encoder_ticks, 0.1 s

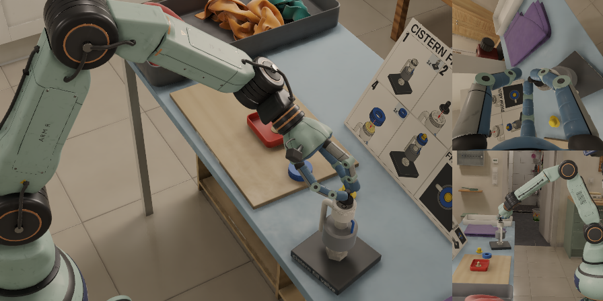R joints 5 11 107 -76 45 -66, 524 -220 210, 38 -73 -56, -25 51 -83, 16, tips 0 -19 146, 11 7 148, -13 9 149. Torso joints 160. Base. Camera -10 -906 1131, 28 66 -70, 91 -40 -1
2102,2170,3265,1184,2565,1296,16,0,-19,146,11,7,148,-13,9,149,160,0,0,2048

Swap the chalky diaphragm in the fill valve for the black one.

2101,2174,3266,1178,2564,1305,1,0,-19,147,7,6,146,-9,8,147,160,0,0,2048
